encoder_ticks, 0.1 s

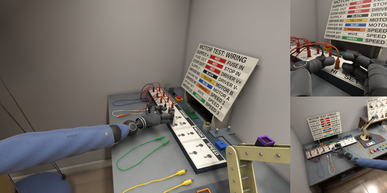R joints 21 32 -54 73 28 6 133, 941 -228 69, 96 29 -2, 29 -96 4, 18, tips 0 -21 159, 15 19 160, -15 20 160. Torso joints 934. Base. Camera 543 -840 538, 34 81 -47, 92 -39 0
2288,2415,1434,2883,2361,2113,3557,18,0,-21,159,15,19,160,-15,20,160,934,0,0,2048

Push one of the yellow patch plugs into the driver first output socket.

2271,2441,1441,2937,2362,2091,3549,19,0,-22,159,15,20,160,-15,20,160,934,0,0,2048
